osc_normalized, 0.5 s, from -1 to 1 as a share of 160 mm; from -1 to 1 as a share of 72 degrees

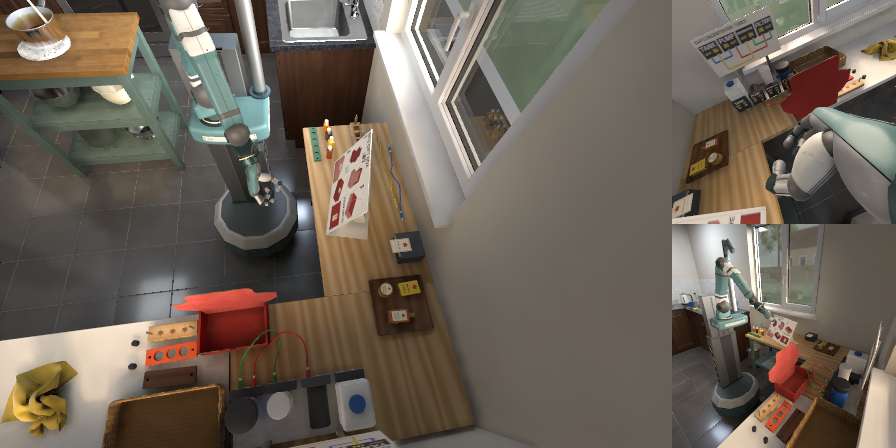R 473 237 1132, 22 77 -60, 77 -51 -38, 13, tips 17 27 106, 17 67 108, 7 43 74. Base. Camera 1033 321 2037, -43 10 -89, 11 99 6

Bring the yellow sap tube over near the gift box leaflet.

[0.000, 0.000, 0.000, 0.000, 0.000, 0.000, 0.72, 0.000, 0.000, 0.000, 0.000, 0.000, 0.000, 0.000, 0.000, 0.000, -0.450, 0.000, 0.000]
